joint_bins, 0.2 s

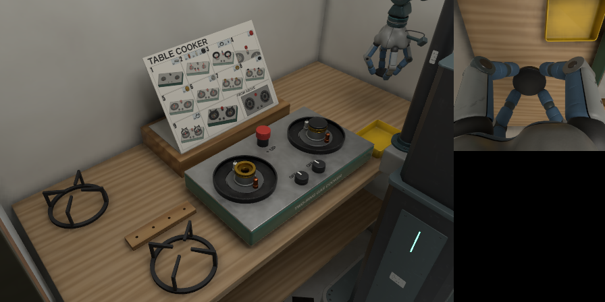R joints -26 -72 6 113 0 62 -37, 166 401 190, 0 0 -100, -70 71 0, 52, tips 0 -36 156, 35 0 157, 0 36 157, -36 0 156. Torso joints 588. Base. Camera -992 -183 832, 48 60 -64, 77 -64 -2

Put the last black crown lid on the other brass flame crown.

128 128 128 128 128 128 128 59 128 128 128 128 128 128 128 128 128 128 128 128 128 119 128 128
